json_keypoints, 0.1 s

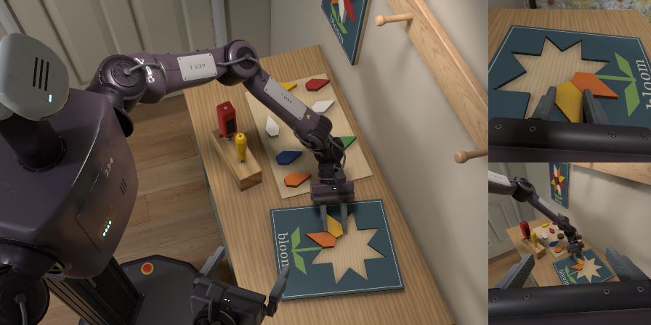R 424 -53 487, 14 91 -39, 99 -10 14, 110. L 562 265 38, 27 -74 -62, -94 -35 0, 41. Base. Camera 525 -348 1340, -17 49 -86, 96 26 -4
{"right": {"points": [406.9, -162.0, 533.9, 359.8, -46.6, 478.3, 488.0, -59.0, 495.9]}, "left": {"points": [529.1, 353.4, 112.2, 533.4, 254.2, 38.4, 590.3, 275.2, 38.3]}, "base": [0.0, 0.0, 0.000]}

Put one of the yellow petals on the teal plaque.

{"left": {"points": [528.8, 353.6, 109.2, 537.6, 256.0, 35.3, 585.4, 273.7, 35.3]}, "base": [0.1, 0.0, 0.000]}
